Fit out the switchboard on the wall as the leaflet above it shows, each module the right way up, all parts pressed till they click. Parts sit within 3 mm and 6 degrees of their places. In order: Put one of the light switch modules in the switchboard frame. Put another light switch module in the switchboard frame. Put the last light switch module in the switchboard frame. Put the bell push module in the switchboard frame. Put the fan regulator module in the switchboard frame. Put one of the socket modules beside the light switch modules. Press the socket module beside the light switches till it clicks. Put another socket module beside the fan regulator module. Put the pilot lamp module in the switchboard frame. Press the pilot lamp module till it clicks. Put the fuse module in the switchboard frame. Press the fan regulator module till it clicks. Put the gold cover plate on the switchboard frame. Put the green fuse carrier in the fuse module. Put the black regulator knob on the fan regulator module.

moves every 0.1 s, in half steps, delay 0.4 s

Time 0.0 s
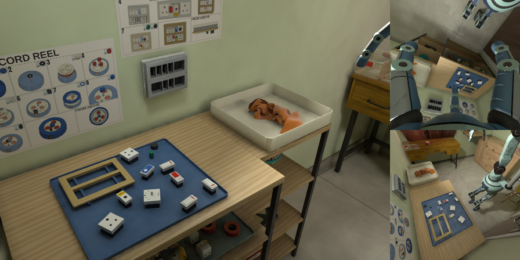C532 R603557395500600501415500447142t500418647i571541647m429541647e607533318

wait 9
R497504499t500501500i499500500m501500500
R480520491494496501500t500512500i490494500m510494500
R461540482489492502500
R437562473495496499500t500510499i491495499m509495499
R420574464501502497500t500507499i491495499m509495499
R412578455508506498500t500506500i490495500m510495500
R412578455516510500500t500505500i490494500m510494500
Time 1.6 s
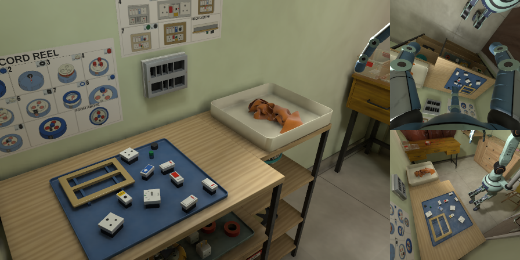C532 R601560394499600498416498445133t500425647i565537647m435537647e607533317

R412578455524514504500t500506500i489494500m511494500
R412580455528516511500t500507500i490494500m510494500
R415578456526518519500t500508500i490494500m510494500
R415582456523520523500t500509500i490494500m510494500
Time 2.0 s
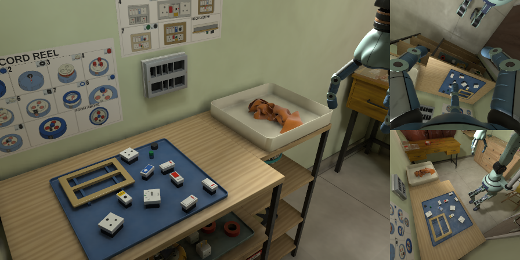C532 R584576386502600500415502447108t500435647i553531647m447531647e609531308

R416584457518518526500t500509500i495497500m505497500
R419584458515516528500t500509500i496497500m504497500
R422590460508518528500t500511500i497498500m503498500
R426594463501516525500t500504500i494496499m506496499
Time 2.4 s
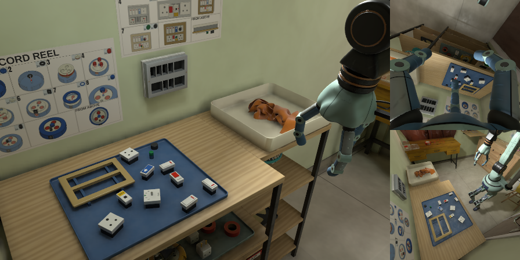C532 R565594377495598519409503459084t500444647i541524647m459524647e621531299

R431598467496512516500t500517496i476487492m524486492
R436600471493510511500t500505499i494497499m506497499
R453582480490506503500t500520495i482490493m518490493
R471558487492500498500t500495502i512507504m488507504
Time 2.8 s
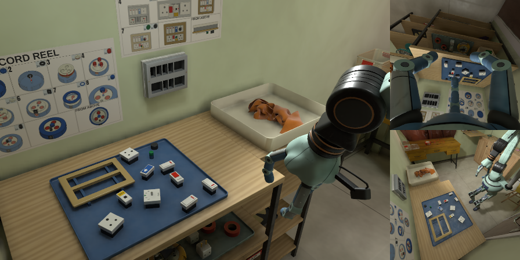C532 R547613368481594529405489471067t500456647i535520647m465520647e628532302

R487530494
hold
hold
hold
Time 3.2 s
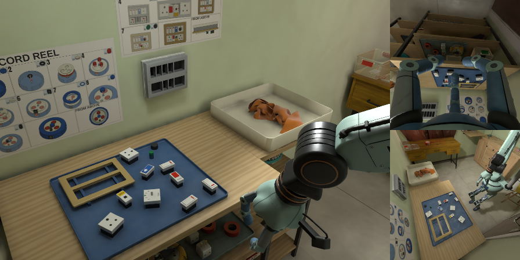C532 R535632362478594525404483478032t500471643i519511642m481511642e617531311

hold
B506499501
B518498503
B531497505
B542496507
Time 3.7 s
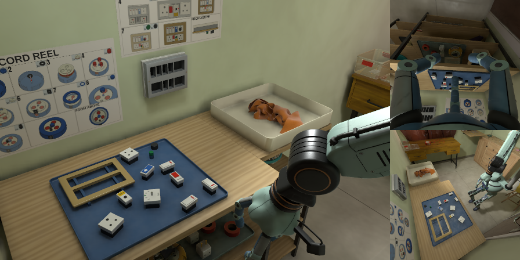C532 R534635362478594524404483477061t500461646i533519647m467519647e614532313

R498502504499500498500 B550495509
B557494510
B562494511
B564494512
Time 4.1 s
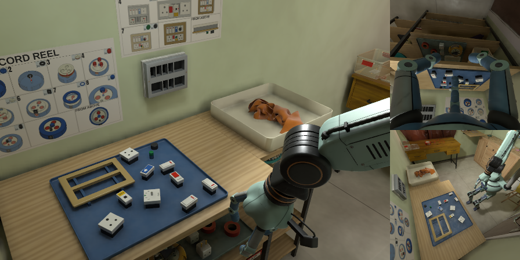C532 R531634367477594525404483476061t500461646i533519647m467519647e611532320

B562494511
B558494510
B552495509
B544495508
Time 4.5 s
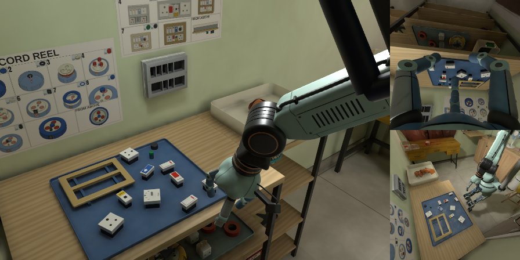C532 R518635387477595524405484474061t500461646i533519647m467519647e600532341

B533496506
R502498496 B521498504
hold
hold
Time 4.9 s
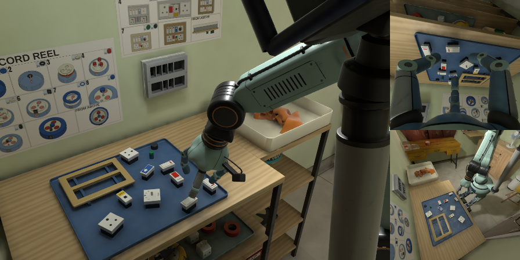C532 R504635407477595523406484471061t500461646i533519647m467519647e587532364

hold
hold
hold
hold
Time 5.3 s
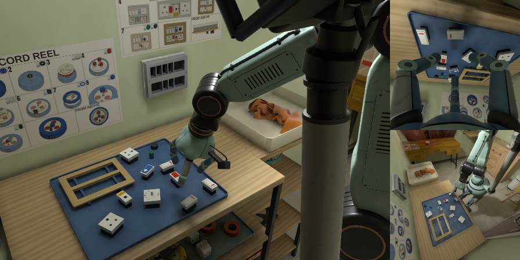C532 R498635415477595522406484469061t500461646i533519647m467519647e582532373

hold
R498516501
R498536504
R498556504
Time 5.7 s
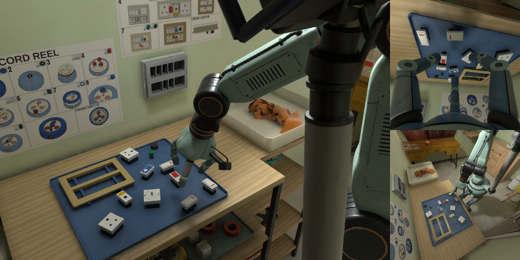C532 R498635414476595522406484469061t500461646i533519647m467519647e582532373

R496564505
R498554504
R498538504
R501520502
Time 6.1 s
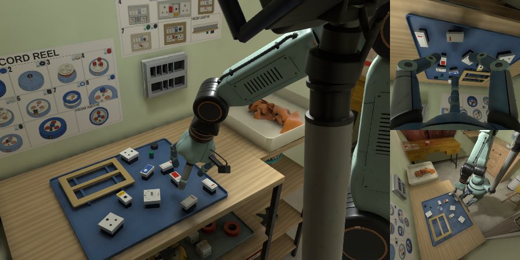C532 R498638415477595522406484469061t500461646i533519647m467519647e580532374

hold
hold
R499498498500502500500
hold
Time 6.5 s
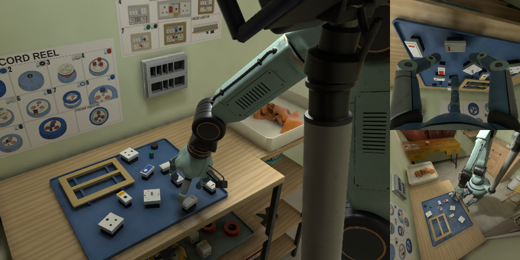C532 R497650416477595522406484469061t500461646i533519647m467519647e572533378

R500500500
hold
hold
R500512500501500502500
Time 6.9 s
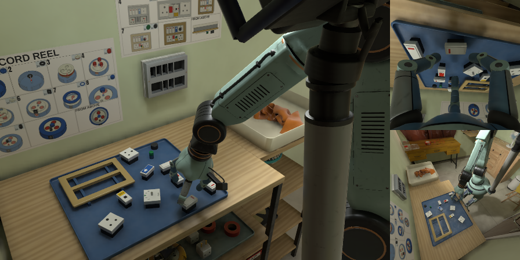C532 R497651416477595523406484470061t500461646i533519647m467519647e571533378

R499524498502498503500
R499526498
R500524500
R501516502
R500510500
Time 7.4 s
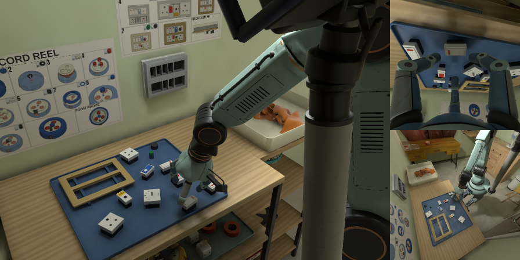C532 R497652416476594523406483470061t500461646i533519647m467519647e571534378

hold
R500502500
hold
hold
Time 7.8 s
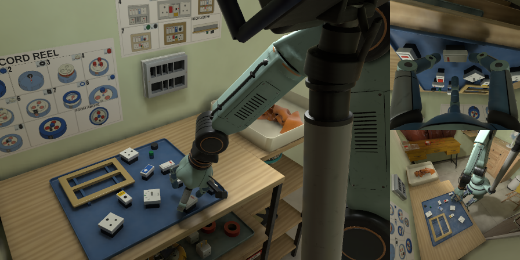C532 R497657416475594523406483469061t500461646i533519647m467519647e568534380

hold
Rt500512500i489494500m511494500
hold
Rt500512500i489493500m511494500
Rt500498500i500499499m511494500
Rt500506497i492492496m505497497
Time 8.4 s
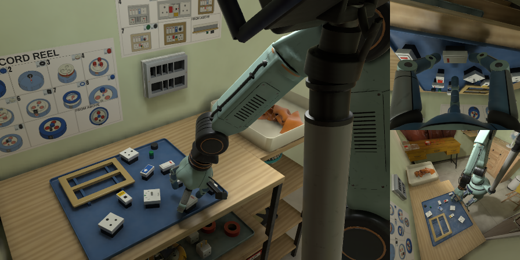C532 R497657416475594523406483469060t500461646i533519647m467519647e567535380

Rt500512495i485488493m509494494
Rt500518494i481486491m512493492
Ri483485492
Ri486482492m506497497
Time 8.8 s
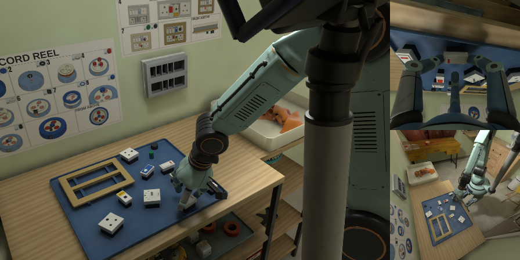C532 R497657416475594523406483469042t500467647i527518648m481511647e567535380

Ri488480493m501499500
Ri488479493
hold
Ri489478493
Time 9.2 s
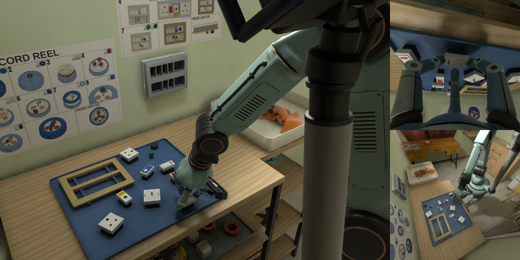C532 R497657416475594523406483469030t500470646i521521646m492504639e567535380

R500482504503500505500
R502448511509496515500
R502426522517488520500i488478492
R499424538524478521500
R494430548529472520500
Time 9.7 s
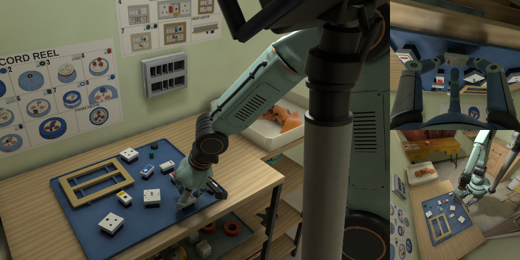C532 R497657416475594523406483469030t500470646i522520646m492504640e567535380

R493430558534470522500
R493426581549462519500
R492430596559458513500i489478492
R493444593560462506500
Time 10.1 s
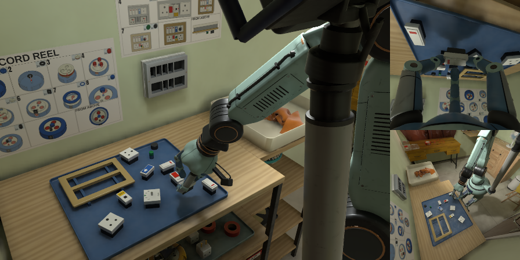C532 R497643421461586531413475458030t500469647i523519647m492504640e580532373

R494454587559470502500
R492458587560474499500
R488464589562472495500
R483468592568474492500
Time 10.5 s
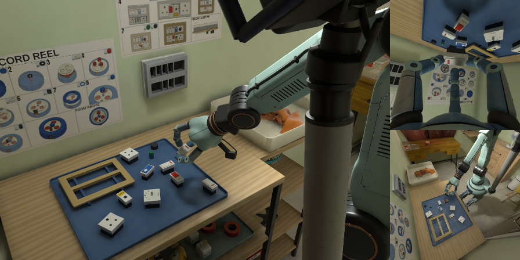C532 R494628437440567543431484429030t500469647i523519647m492504640e584531368

R479472597570476493500
R475474602572480492500
R470478605572484492500t499516494i488478492
R463482604570488493500
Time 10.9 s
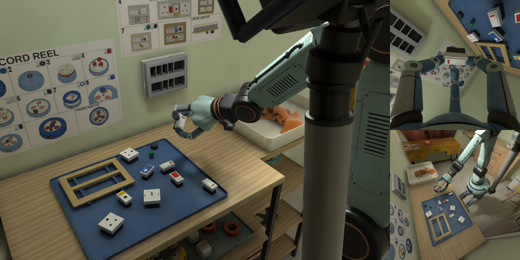C532 R491618456429546553450521416030t500469647i525518647m492504640e577532373

R456486606564490494500
R459494590547494497500
R466500563527498502500
R477502535513500502500
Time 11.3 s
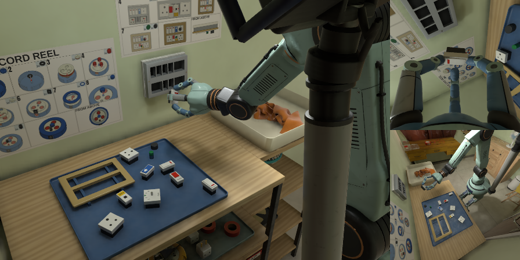C532 R486611478422521559466565432031t500469647i525518647m492504640e567537389

R485502518
R492502510501500502500
R494500506
R498502504
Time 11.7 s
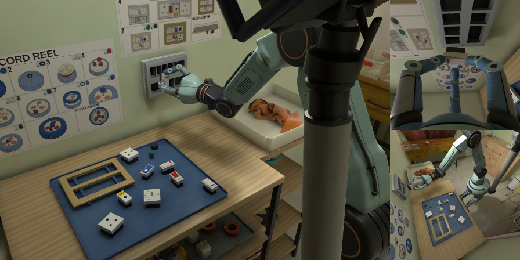C532 R477608497419501559471586458031t500469647i526518647m492504640e558547406

R499502503
hold
hold
hold
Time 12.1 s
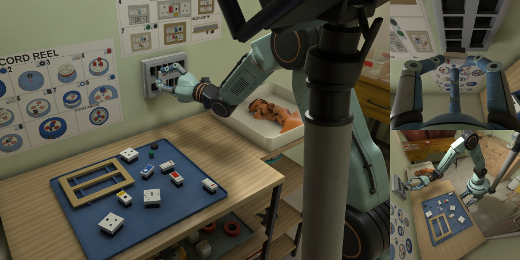C532 R475608499419500559470587460031t500469647i526518647m492504640e556549408

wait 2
R493498497505502497500
R491496496509502495500
R492496498
R495498503502500499500
R492500510
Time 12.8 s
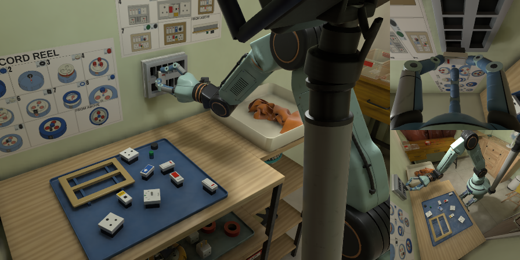C532 R475608500419500559470587460031t500469647i526518647m492504640e556549408

R487500517
R483498522
R485498521
R489500516
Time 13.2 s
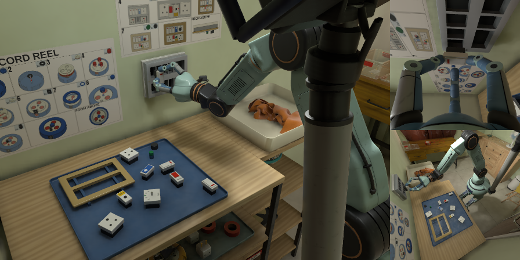C532 R473607500420499560472589464031t500469647i526518647m492504640e555549408

R493500511
R494500509
R494500509
hold
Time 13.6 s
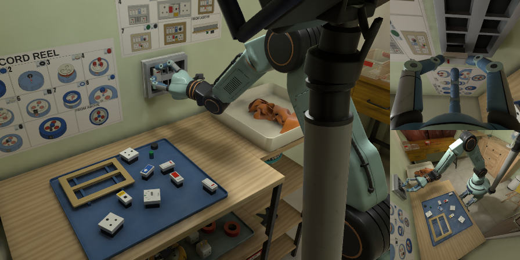C532 R470607504420499560472589464031t500469647i526518647m492504640e554551411

R498500504
hold
hold
R495502508
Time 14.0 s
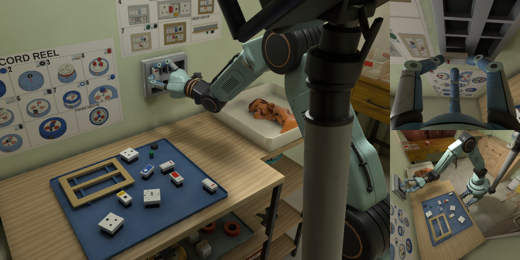C532 R468607506420499560472589464031t500469647i525518647m492504640e553553412

R493502511
R491500512
R493500511
R491500512
R489500516
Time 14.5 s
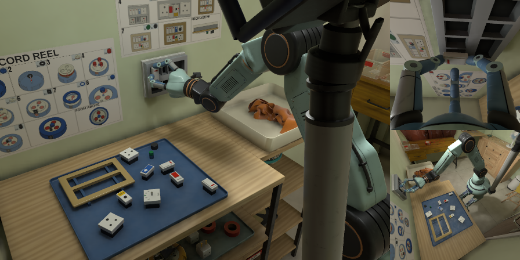C532 R468607507420499560472589464031t500469647i526518647m492504640e553553412

R488500514t499516494i489478492
R490500511t500516495i482486492
hold
R490502511
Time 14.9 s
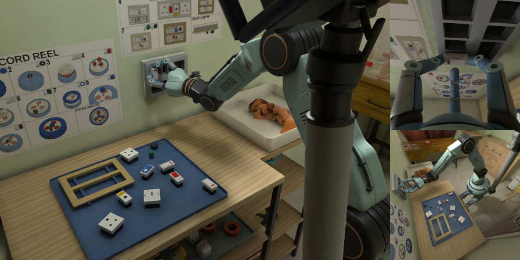C532 R467607508420499560472589464031t500470646i525518647m492504640e552554413

Rt500513496i484482492
hold
hold
R493504504t500507498i491491497
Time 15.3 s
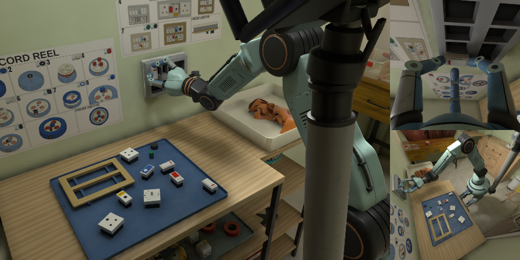C532 R467607509420499560472589464030t500472646i523521646m492504640e552554414

R496504500t500501500i499500500
R498504497t500498500i502501500m498501500
Rt500496500i503502500m496502501
R499502498t500490500i509503500m484510504
R501502497t500489500i509500500m480512505
R506500494t500490500i506497500m482511504
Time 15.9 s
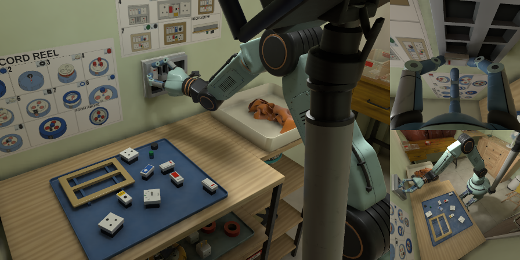C532 R467607509420499560472589465031t500471646i524522646m492504640e552554413

R508498490t500497500m488507503
R511500484t500502500m493504502
R516500476t500504500i500499500
R527500463496502498500i500499500
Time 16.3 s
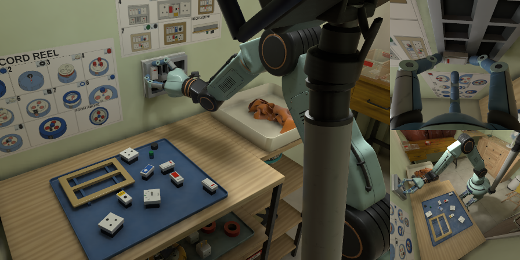C532 R467608508420499560472589464051t500461646i531524646m480512643e552554413

R535500446490504492500m499501500
R547504423482506483500m499501500
R557510405475510473500
R561514396469514467500
